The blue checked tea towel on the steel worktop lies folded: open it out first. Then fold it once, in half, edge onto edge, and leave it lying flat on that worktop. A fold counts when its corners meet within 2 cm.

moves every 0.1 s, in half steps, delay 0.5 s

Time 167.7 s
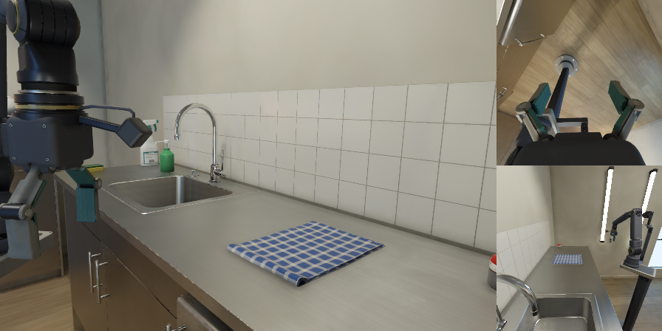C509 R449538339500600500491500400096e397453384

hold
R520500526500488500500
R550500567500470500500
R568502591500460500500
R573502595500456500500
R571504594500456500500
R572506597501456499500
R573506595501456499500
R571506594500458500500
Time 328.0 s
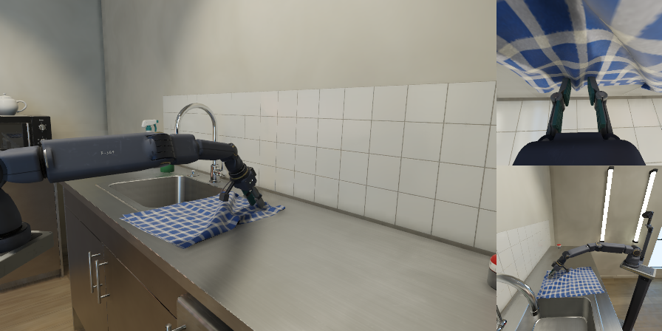C509 R509581530542581541430500571028e449526442

hold
hold
R501504499500500500495
hold
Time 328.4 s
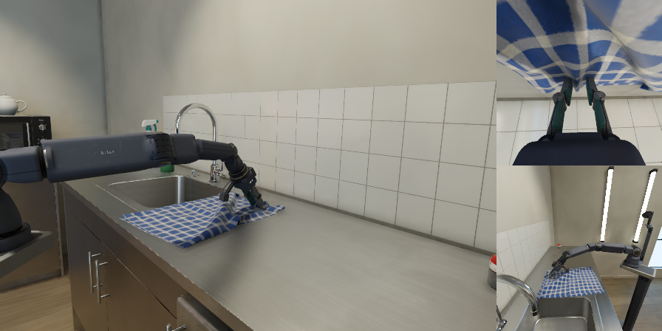C509 R509581530542581541430500571023e449526441

hold
hold
R500504500499498501495
R501504499
hold
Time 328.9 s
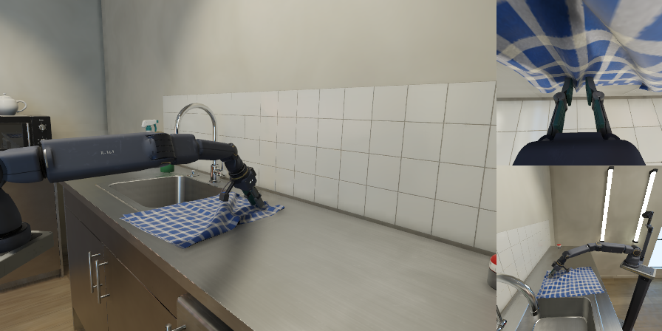C509 R509581529542581541430500571020e449526441

hold
R500504500500500500493
R500504500500500500493
R501504499500500500494
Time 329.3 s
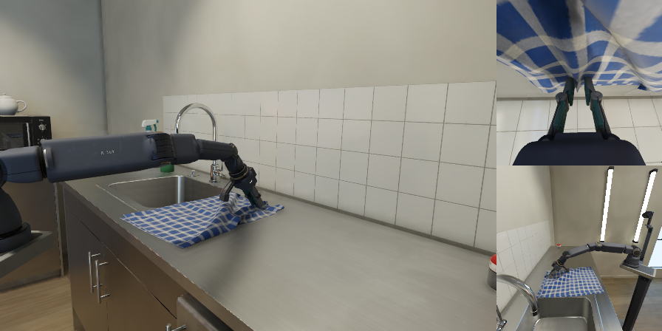C509 R509581529542581541430500571018e449526441

R501504499500500500495
hold
hold
hold
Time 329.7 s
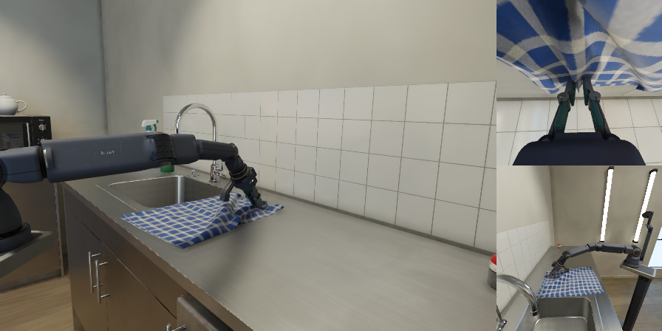C509 R509581529542581541429500571012e449526441

hold
hold
hold
R500504500500500500490
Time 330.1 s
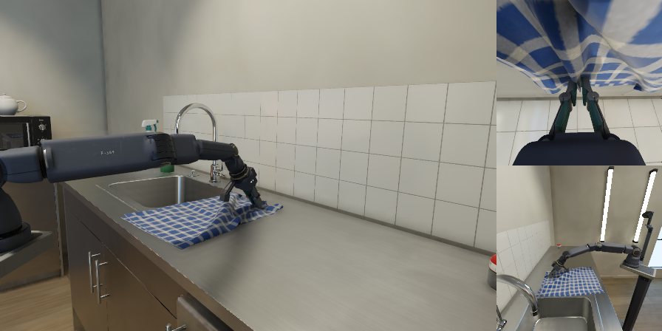C509 R510581529542581542429500571008e449526441

hold
hold
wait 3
R500502500
R503492500
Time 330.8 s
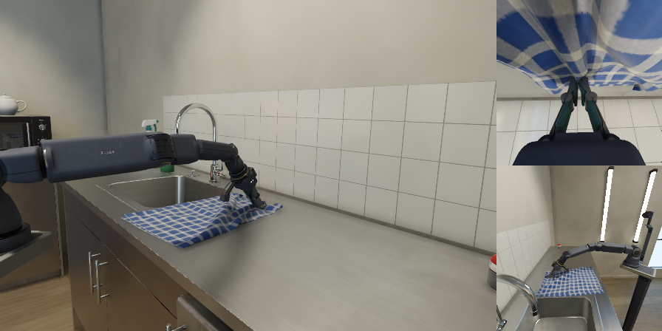C509 R510581529542581542429500571004e449526441

R504482501
R503484503
hold
hold
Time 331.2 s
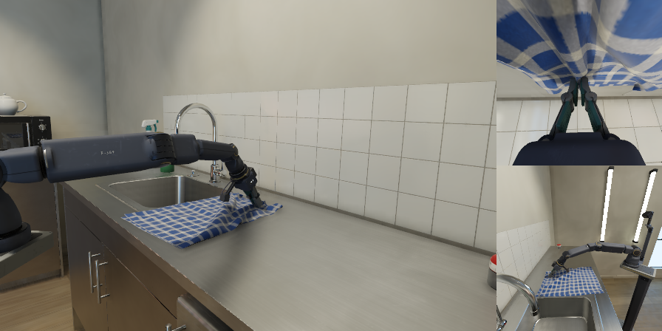C509 R510581529542581542429500571004e449526441

hold
R508502488500502500500
R516502477
R517502472501502501500
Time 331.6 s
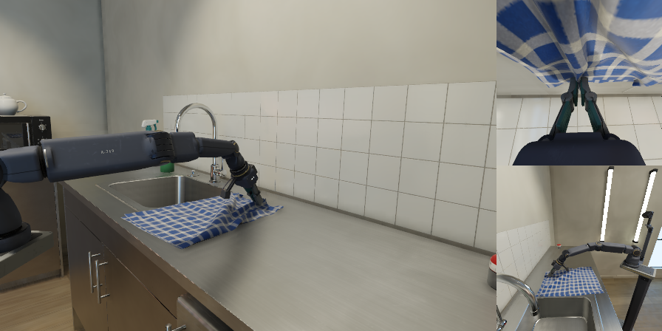C509 R510579529542581541429500571004e448525442

R514504472
R517504472500502500500
R516502474
R516502474499502501500e512504478
R516504474499504501500
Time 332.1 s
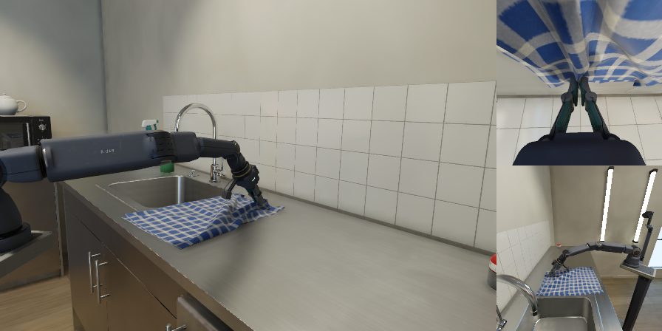C509 R512579527542581541430500572004e450525440

R509508484500502500500
R504512493499500499510
R503510497
R503504497500500500517
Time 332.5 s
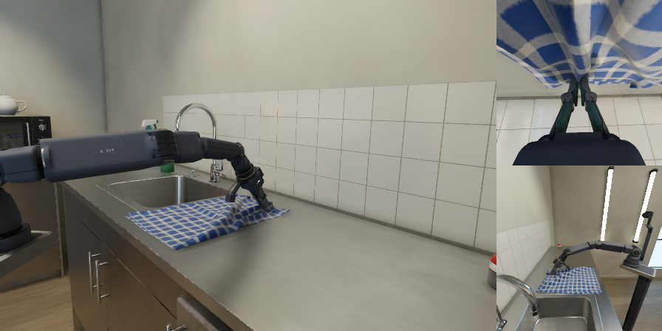C509 R515580521543581541431499572004e453524434

hold
R503502497500500500523
R503502497
R504502496500500500521
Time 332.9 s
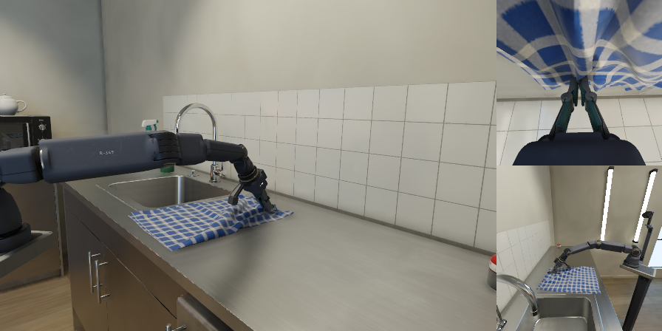C509 R517581517543581540432500574004e454525431

R505502494
R507502493500500500511
R507502493
R507502493500500500508
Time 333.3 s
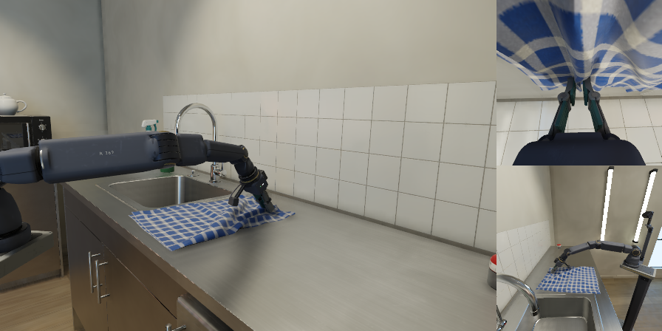C509 R518581517543581540432500574016e454525431

R507500493
R508500494
R507500495
R504500496
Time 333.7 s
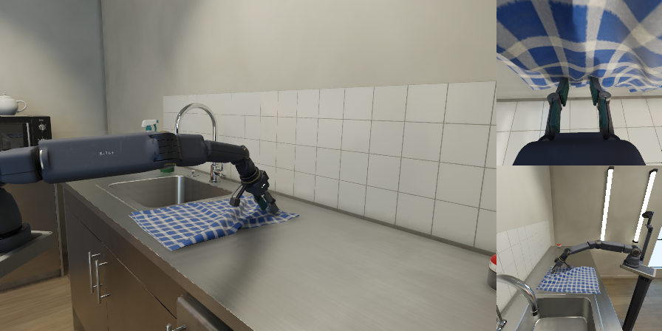C509 R519581515543581540432500574040e455525430

R504500496
R504498496
R503484497
R500468500
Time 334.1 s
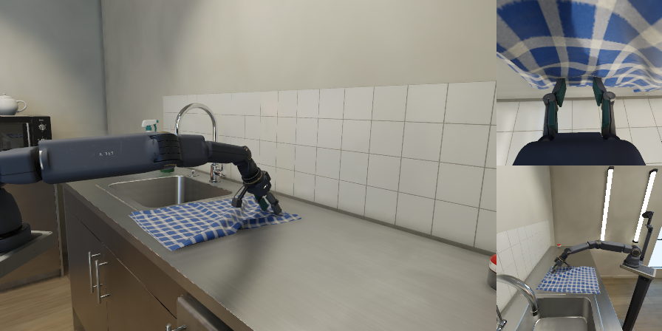C509 R521581514543581540432500574048e455525429

R499462501
R500464500
R500478500
hold
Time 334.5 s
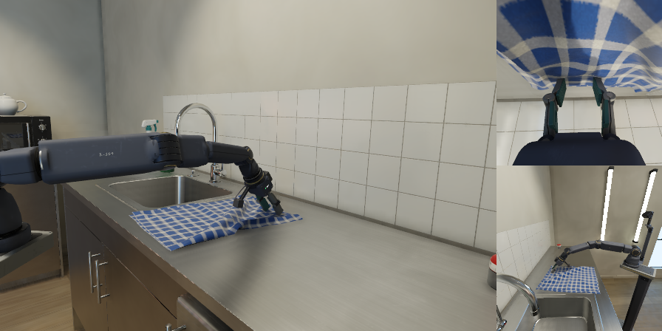C509 R522581513543581540432500574048e455525429

hold
hold
R495466463500528518500
R492432425498556536500
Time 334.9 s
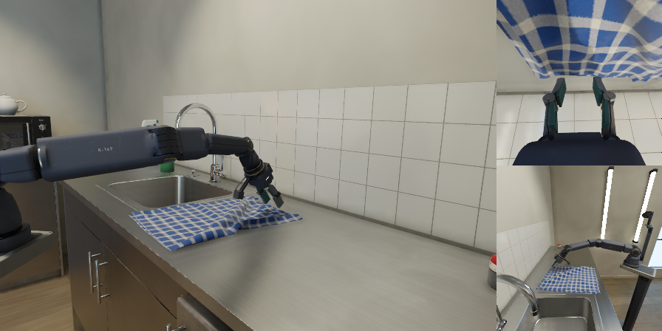C509 R522574513543581540432500574048e455521428

R488430411498564538500e499450475
R485444409499568534500e500460470
R484460407499572531500
R484470407499574526500
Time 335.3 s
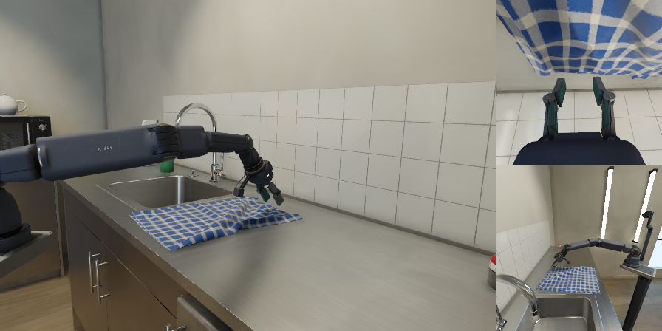C509 R521572512542582539434498576048e455521428

R484478405497574521500
R481482405497574519500
R480488409498570514500
R482494422498560511500e499480456
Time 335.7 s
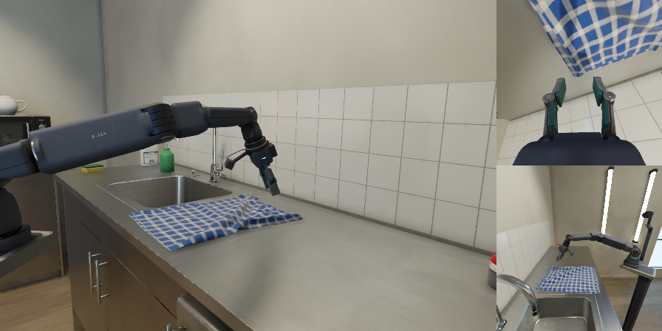C509 R519558493534592519481487597048e455510423

R489498452497536506500
hold
hold
R500502500499502501500
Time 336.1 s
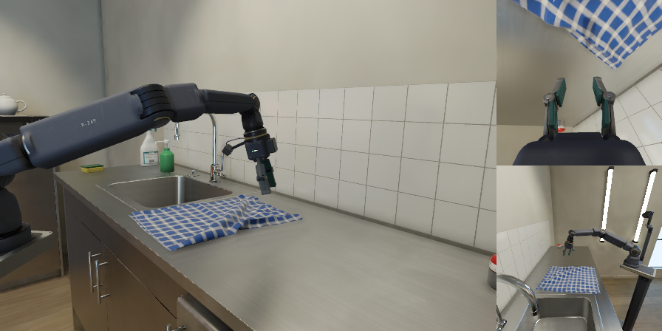C509 R515553472525597502537488592048e454501414

hold
R501500499500500500500
R499500501501504501521
R484500515506524503500
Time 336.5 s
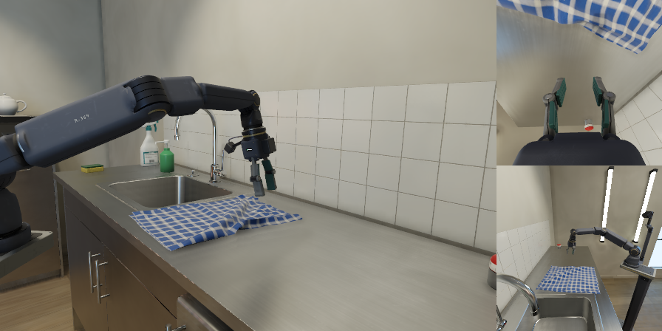C509 R513553464522597496556491582048e454498407

R470502530510546504500
R465504536512556505500
R464506537512558505500
R462508536510558507500e498504520
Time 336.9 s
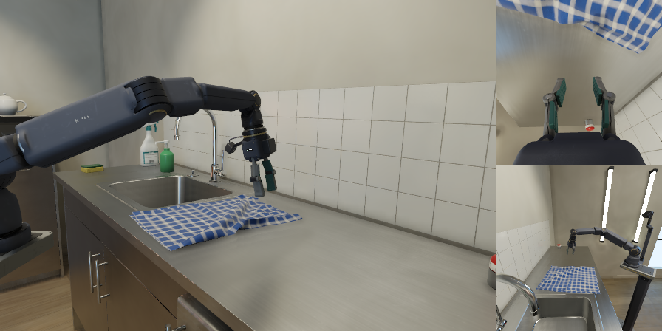C509 R513553464521598496557491581048e454499408

R464510534510558507500
R465514536509558508500
R465518536509560508500
R464522534507558507500
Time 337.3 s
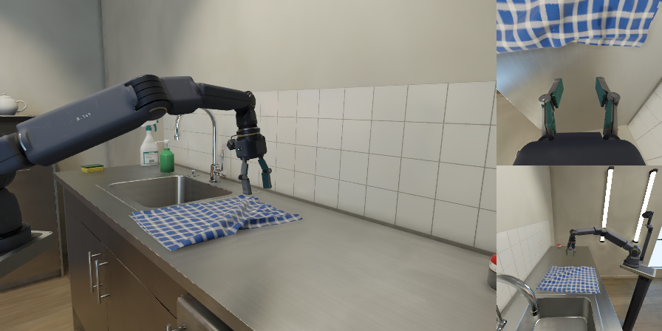C509 R507554470517599496582488556061e453498411

R464528534506558508500
R465538536506560508500
R466550534505556507500e504524520
R474570525503540506500e509534514
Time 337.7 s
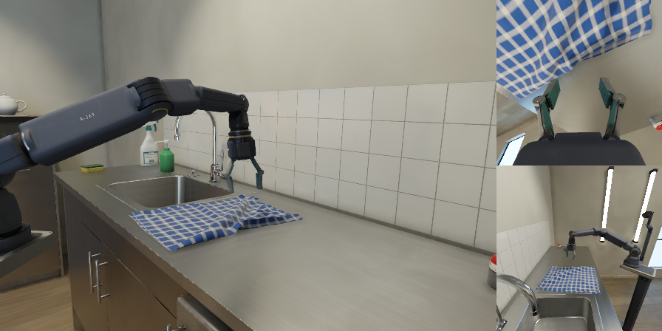C509 R498556478510599497599490514069e452498416

R485586516502524504500e512538511
R493578507501512501500e510534507
R499556501e507526501
R501534499500500500500
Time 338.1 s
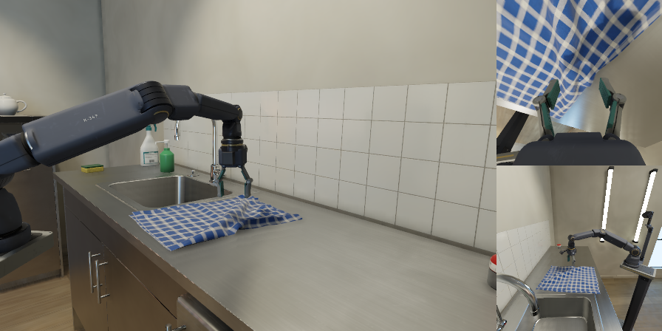C509 R490564486504600499595496468069e451500422

R500516497
R500506500
R500506500500500500504
R501506499
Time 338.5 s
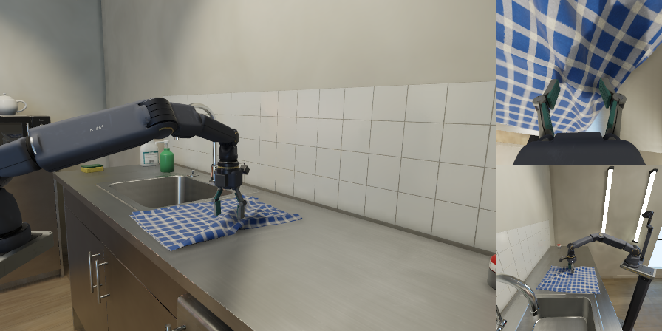C509 R487580489502600499588498453069e453508424

R503506497499500499508
hold
R504508498499500499513
R504508498
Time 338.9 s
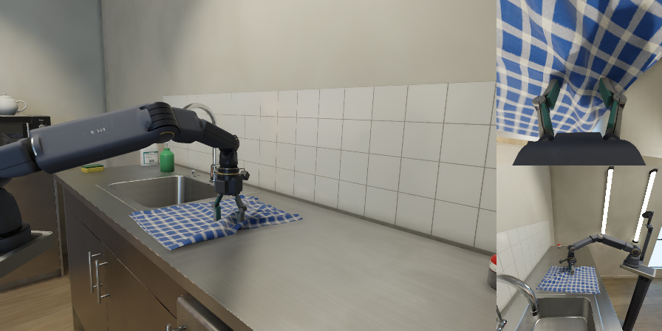C509 R487583489501600499588499453069e454510424

R504506498501498499507
R506504497
R504504498499500499505
R506504497
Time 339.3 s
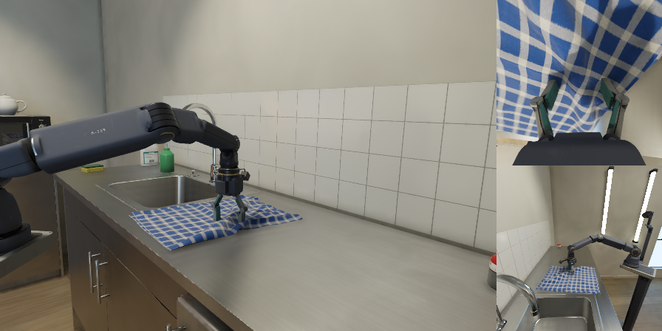C509 R488584489501600499588499453077e454510424

R504504496500500500505
R504506496
R504506498
R506504497
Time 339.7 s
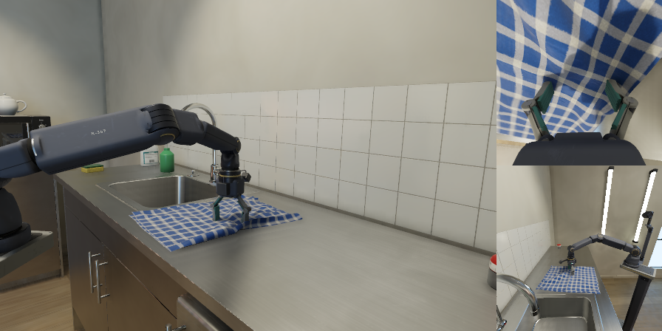C509 R489585488501600500588499453089e455511424

R506506497
R506506497
R504498498
R501462499
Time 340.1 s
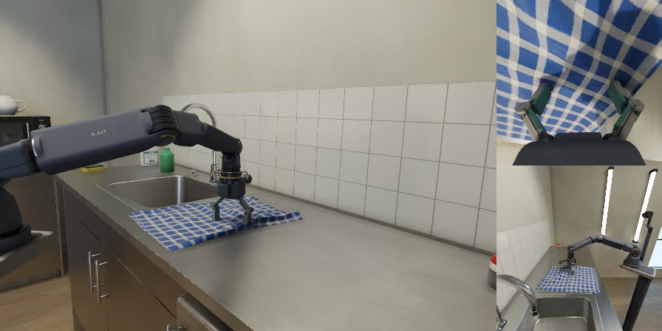C509 R490586488501600500588499453096e455511424

R500422503
R502406515503496497500
R506408532510490495500e486474509
R513424555517482493500
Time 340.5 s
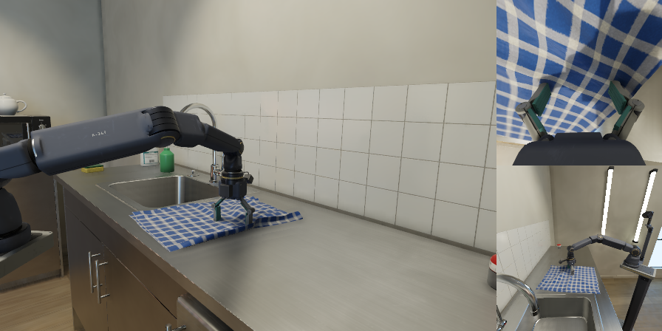C509 R491586488501600500588500453096e455512424

R516442569521478492500
R511468548517486493500
hold
hold
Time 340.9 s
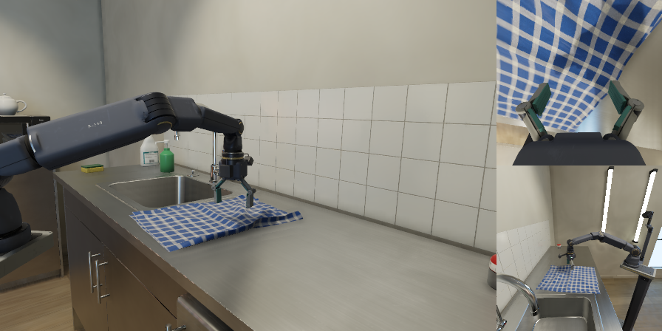C509 R491569490502600502589499455096e453505424

hold
R501498517501466490500
R503498535502432480500
R502498542502422477500
